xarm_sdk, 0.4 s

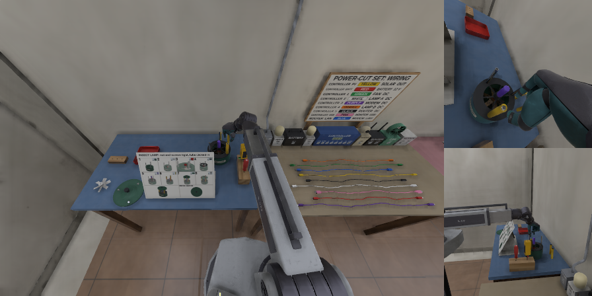R 648 329 231, 1 0 -100, 50 87 0, 16, tips 15 23 122, 15 72 123, 7 36 87, -8 31 78, -18 32 70. Base. Camera 28 192 893, 62 17 -77, 27 -96 0
arm.set_servo_cartesian([648.2, 329.0, 231.2, 179.9, 0.4, 150.2])
arm.set_gripper_position(142)
arm.move_thumb(14.9, 23.2, 122.0)
arm.move_index(15.3, 71.8, 123.2)
arm.move_middle(6.6, 35.9, 86.9)
arm.move_ring(-8.4, 31.3, 77.9)
arm.move_little(-18.4, 32.1, 70.0)
base.move(0.0, 0.0, 0.0)

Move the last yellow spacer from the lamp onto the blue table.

arm.set_servo_cartesian([640.0, 327.4, 231.5, 180.2, 0.1, 150.3])
arm.set_gripper_position(144)
arm.move_thumb(14.8, 23.1, 122.0)
arm.move_index(15.0, 71.1, 123.0)
arm.move_middle(6.6, 35.9, 87.0)
arm.move_ring(-8.4, 31.2, 77.7)
arm.move_little(-18.1, 32.3, 70.3)
base.move(0.1, -0.1, 0.0)
